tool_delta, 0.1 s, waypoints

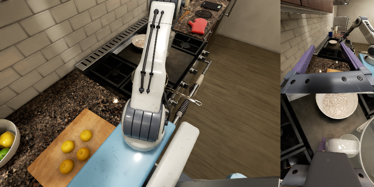R 70 556 749, -19 87 46, 91 -3 41, 9. L -421 189 98, 34 8 94, 94 -11 -33, 80. Camera 678, 0 82 57, 100 0 0

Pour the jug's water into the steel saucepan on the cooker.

R483506546497500502491 L500500500499500500500
